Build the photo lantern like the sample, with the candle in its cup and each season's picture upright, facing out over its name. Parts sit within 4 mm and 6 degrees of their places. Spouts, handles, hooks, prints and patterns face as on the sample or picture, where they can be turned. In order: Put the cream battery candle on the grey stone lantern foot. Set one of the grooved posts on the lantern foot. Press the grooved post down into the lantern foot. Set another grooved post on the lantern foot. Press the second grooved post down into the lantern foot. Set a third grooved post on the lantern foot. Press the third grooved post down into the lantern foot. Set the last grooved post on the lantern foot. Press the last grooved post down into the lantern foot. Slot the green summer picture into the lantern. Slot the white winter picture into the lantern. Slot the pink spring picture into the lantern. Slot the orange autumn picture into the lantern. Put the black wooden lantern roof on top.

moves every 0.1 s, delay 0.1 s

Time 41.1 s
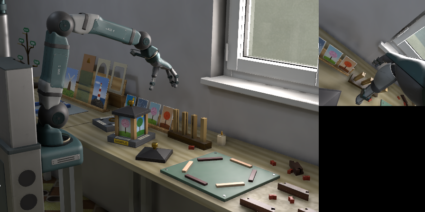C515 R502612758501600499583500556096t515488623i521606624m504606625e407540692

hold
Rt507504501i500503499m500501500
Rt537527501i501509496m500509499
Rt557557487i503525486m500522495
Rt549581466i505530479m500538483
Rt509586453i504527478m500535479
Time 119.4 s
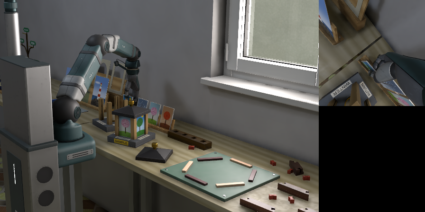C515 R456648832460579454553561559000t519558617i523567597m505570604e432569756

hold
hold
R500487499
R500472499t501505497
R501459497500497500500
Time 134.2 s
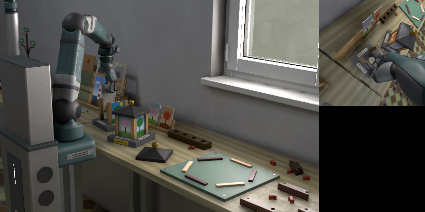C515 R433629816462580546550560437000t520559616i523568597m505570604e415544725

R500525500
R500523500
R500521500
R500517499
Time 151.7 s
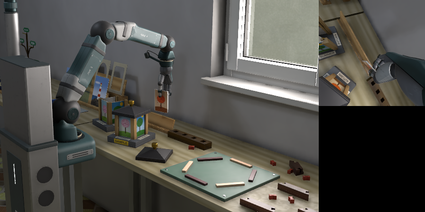C515 R498627781473580447537560571000t520559615i523568597m505570604e441552726

R485487510500468500500
R484489510499468500500
R483491511499468500500
R482492511500468500500
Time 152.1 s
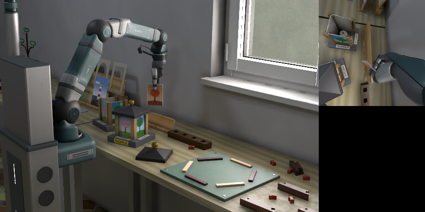C515 R493622785501580440499560580000t520559615i523568597m505570604e437550727

R481493512500468500500
R481494512500468500500
R481495512500468500500
R481495512499468500500
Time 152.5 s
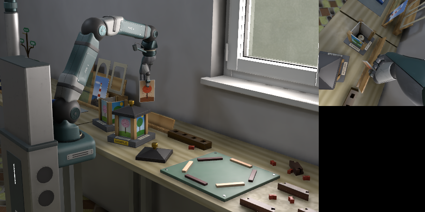C515 R485619790530580448461560570000t520559615i523568597m505570604e432549728

R480495513499469500500
R480494513500468500500
R480494512500468500500
R480494512500468500500
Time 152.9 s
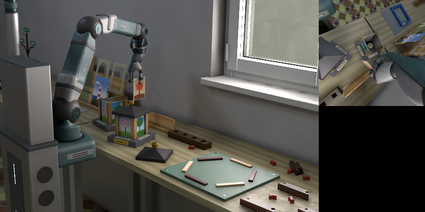C515 R478616797551580468433560543000t520559615i523568597m505570604e428547728

R480495513500468500500
R479495513500468500500
R479495513500469500500
R479494513500468500500
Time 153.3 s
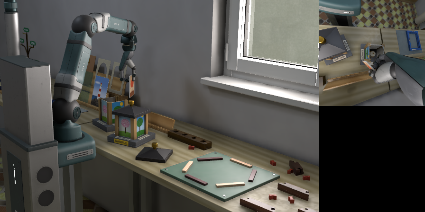C515 R469614803560580495421560507000t520559615i523568597m505570604e423546727

R479494512500468500500
R478496512500469500500
R481501510500471500500
R485507508500475500500
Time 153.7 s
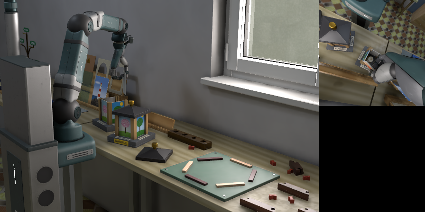C515 R459612810556580524426560469000t520559615i523568597m505570604e420545726

R491509505500483500500
R496508502500492500500
hold
R500501500
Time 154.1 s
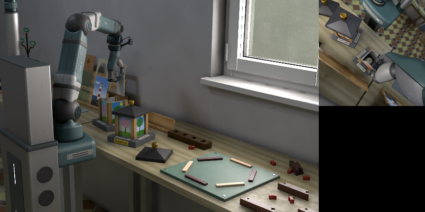C515 R454615813547580538437560451000t520559615i523568597m505570604e418545726

hold
hold
R501502501500499500500
R502505502
R502506502500499500500
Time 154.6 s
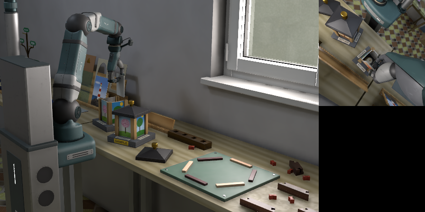C515 R454616813547580538438561450000t520559615i523568597m505570604e418545726

R501506501500499500500
R500506500
R500506500
R500506500
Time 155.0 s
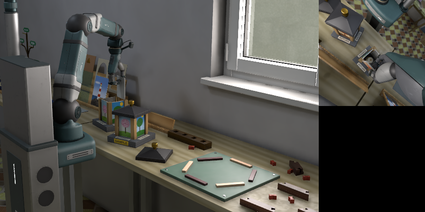C515 R455619814547580539438561450000t520559615i523568597m505570604e419545727

R500506499
hold
hold
R500500500
